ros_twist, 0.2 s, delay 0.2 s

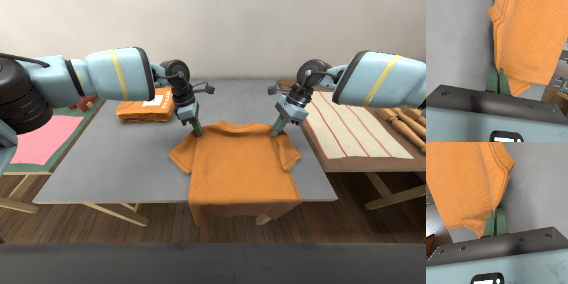R 560 -226 54, -20 28 -94, 98 1 -21, 3. L 558 49 57, -20 -29 -94, -98 -1 21, 3. Base. Head 0 52. Camera 207 0 448, 62 0 -79, 0 -100 0

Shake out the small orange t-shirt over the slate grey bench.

right_twist: {linear: {x: 0.000, y: 0.000, z: 0.000}, angular: {x: 0.00, y: 0.00, z: 0.00}}
right_gripper: {position: 0.000}
left_twist: {linear: {x: 0.000, y: 0.000, z: 0.000}, angular: {x: 0.00, y: 0.00, z: 0.00}}
left_gripper: {position: 0.000}
cmd_vel: {linear: {x: 0.000, y: 0.000}, angular: {z: 0.00}}
head: {pan: 0.00, tilt: 0.00}
